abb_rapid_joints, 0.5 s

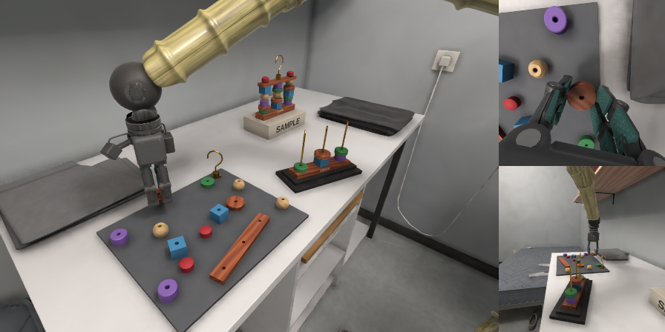R joints 108 2 45 70 -53 -60 -6, 872 88 843, 0 0 -100, 82 -57 0, 42. Torso joints 612. Camera 457 412 1204, 41 -75 -52, -87 -49 1
MoveAbsJ [108.3,2.2,45.5,69.5,-52.5,-59.7,-5.8], vmax, fine, tool0;
g_MoveTo 41.7;
Set_torso [611.7];

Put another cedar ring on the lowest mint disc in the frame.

MoveAbsJ [118.0,12.3,43.4,88.1,-54.4,-56.4,-2.3], vmax, fine, tool0;
g_MoveTo 31.7;
